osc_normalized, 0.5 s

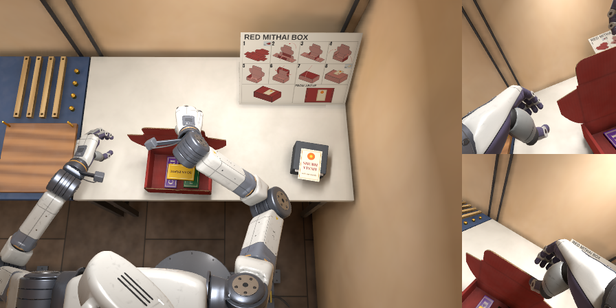R 554 -33 1111, 16 18 -97, 99 4 17, 29, tips 15 25 124, 21 69 125, 4 69 125, -12 69 122, -28 72 109. L 519 216 1005, 34 -31 -88, -94 -7 -34, 34, tips 15 -23 124, 21 -71 125, 4 -71 125, -13 -72 121, -28 -74 109. Base. Camera 134 -192 2188, 29 1 -96, 2 -100 0

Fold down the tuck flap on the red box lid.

[-0.006, -0.005, -0.280, -0.049, 0.091, -0.094, 0.39, 0.000, 0.000, 0.000, 0.000, 0.000, 0.000, 0.000, 0.000, 0.000, 0.000, 0.000, 0.000, 0.000, 0.000, 0.000, 0.000, 0.000, 0.000, 0.000, 0.000, 0.000, 0.30, 0.000, 0.000, 0.000, 0.000, 0.000, 0.000, 0.000, 0.000, 0.000, 0.000, 0.000, 0.000, 0.000, 0.000, 0.000, 0.000, 0.000, 0.000]
